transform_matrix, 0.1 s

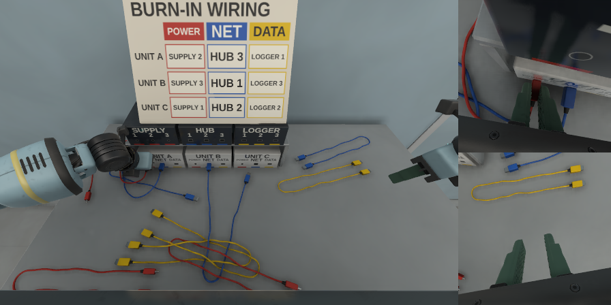R 410 -383 200, 29 10 -95, 34 -94 0, 28. L 563 281 32, 48 0 -88, 1 -100 0, 11. Base. Head 0 48. Camera 164 0 547, 67 0 -74, 0 -100 0
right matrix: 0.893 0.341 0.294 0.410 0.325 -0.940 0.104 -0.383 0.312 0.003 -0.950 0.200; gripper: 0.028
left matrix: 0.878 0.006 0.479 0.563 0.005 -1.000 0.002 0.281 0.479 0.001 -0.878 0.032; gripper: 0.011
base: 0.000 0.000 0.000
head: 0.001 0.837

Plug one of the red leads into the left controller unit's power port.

right matrix: 0.893 0.341 0.294 0.410 0.325 -0.940 0.104 -0.384 0.312 0.002 -0.950 0.199
left matrix: 0.870 0.005 0.493 0.566 0.005 -1.000 0.002 0.281 0.493 0.001 -0.870 0.033; gripper: 0.025
